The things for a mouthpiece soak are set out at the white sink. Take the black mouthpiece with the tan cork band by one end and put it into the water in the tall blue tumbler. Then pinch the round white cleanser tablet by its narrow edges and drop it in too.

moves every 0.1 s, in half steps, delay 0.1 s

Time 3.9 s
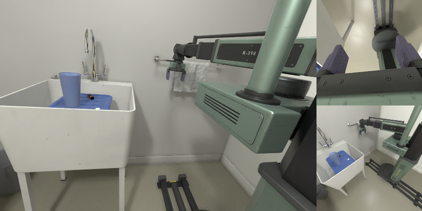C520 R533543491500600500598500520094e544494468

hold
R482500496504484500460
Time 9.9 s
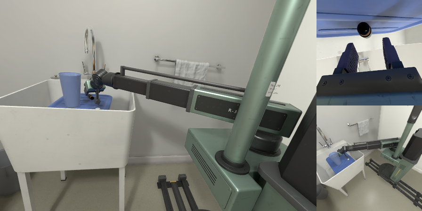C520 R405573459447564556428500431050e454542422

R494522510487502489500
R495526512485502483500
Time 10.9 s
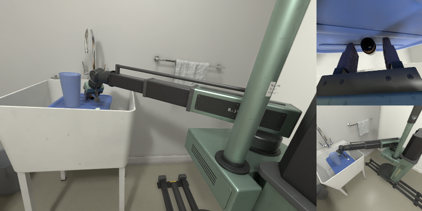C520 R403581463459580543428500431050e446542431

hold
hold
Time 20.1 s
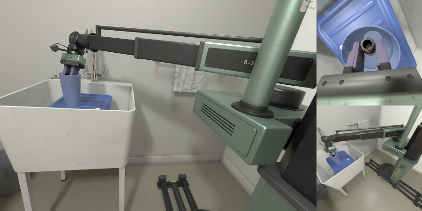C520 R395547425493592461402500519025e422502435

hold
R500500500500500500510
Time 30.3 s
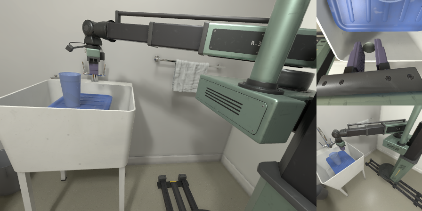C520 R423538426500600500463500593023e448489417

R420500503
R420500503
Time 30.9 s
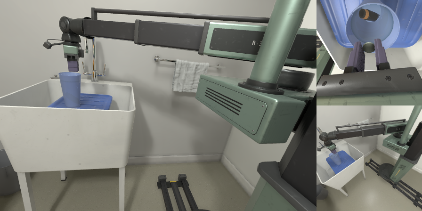C520 R399538427500600500463500593023e424489419

R482500500
hold
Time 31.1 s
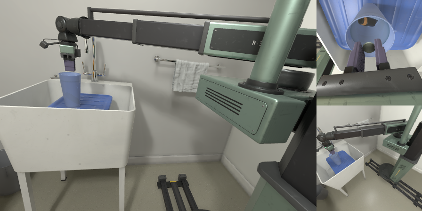C520 R396538427500600500463500593023e420489419

hold
R500500500500500500522
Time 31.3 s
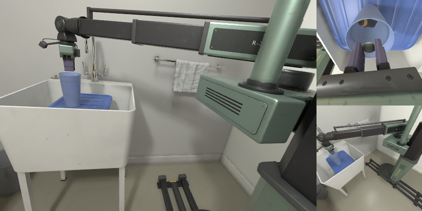C520 R395538427500600500463500593023e419489419

R500500500
hold
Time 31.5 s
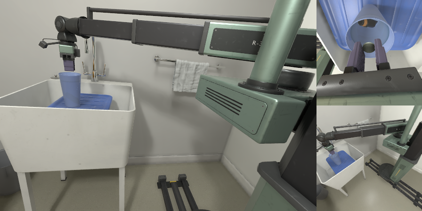C520 R395538427500600500463500593023e419489419

hold
hold
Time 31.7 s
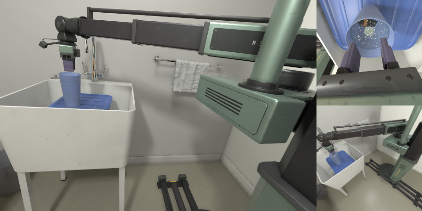C520 R395538427500600500463500593045e419489419

hold
R503500501500500500540
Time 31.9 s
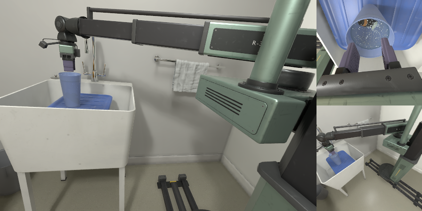C520 R395538427500600500463500593045e419489419

R516500510500500500540
R532500522500500500535
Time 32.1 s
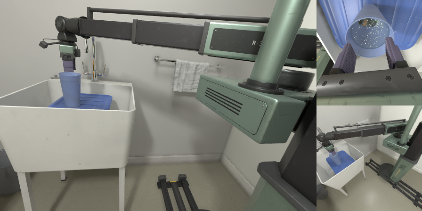C520 R396538427500600500463500593066e419489419

R552500534
R566500540
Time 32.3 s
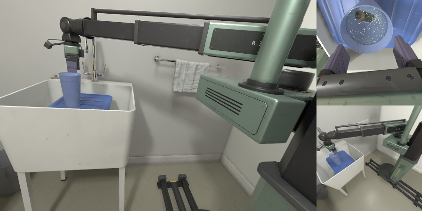C520 R400538430500600500463500593094e422489421

R572500544
R571500544
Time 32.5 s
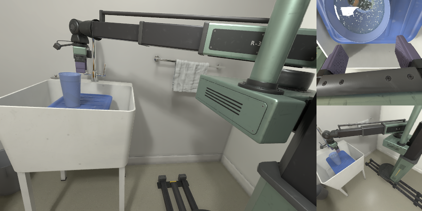C520 R408538435500600500463500593094e430489425

R564500541
R557500536
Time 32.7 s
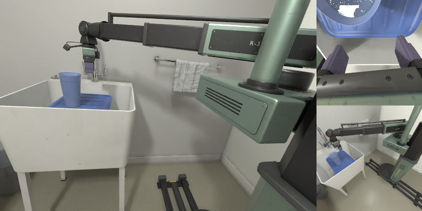C520 R416538440500600500463500593094e437489429

R544500529
R533500519
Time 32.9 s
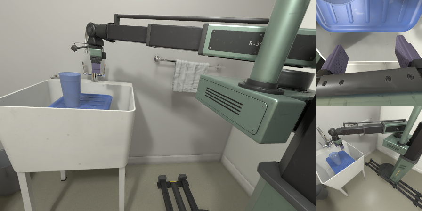C520 R422538443500600500463500593094e443489432

R516500510
hold
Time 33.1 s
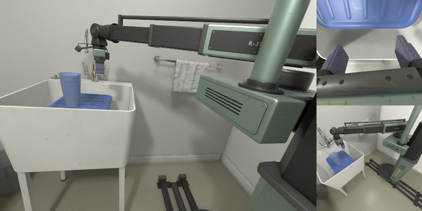C520 R425538445500600500463500593094e447489434

R500500500
R500500500
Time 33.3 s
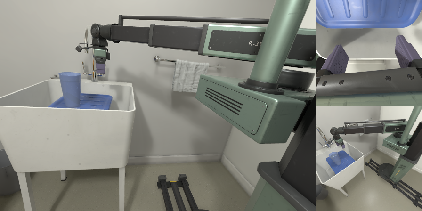C520 R425538445500600500463500593094e447489435

hold
hold
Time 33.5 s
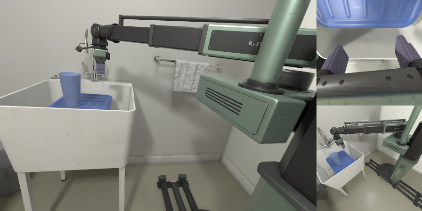C520 R425538445500600500463500593094e447489435

hold
hold
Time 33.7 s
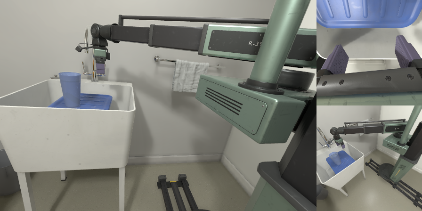C520 R425538445500600500463500593094e447489435

hold
hold
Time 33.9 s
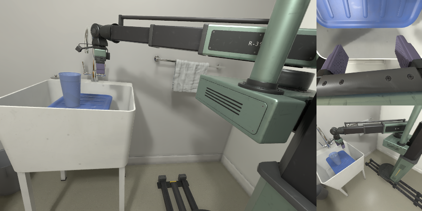C520 R425538445500600500463500593094e447489435

hold
hold
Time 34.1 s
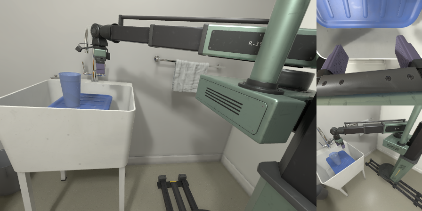C520 R425538445500600500463500593094e447489435

hold
hold
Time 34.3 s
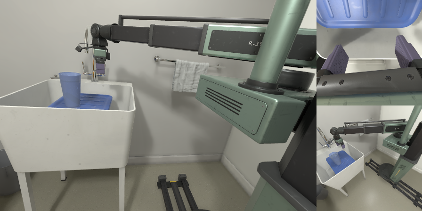C520 R425538445500600500463500593094e447489435

hold
hold
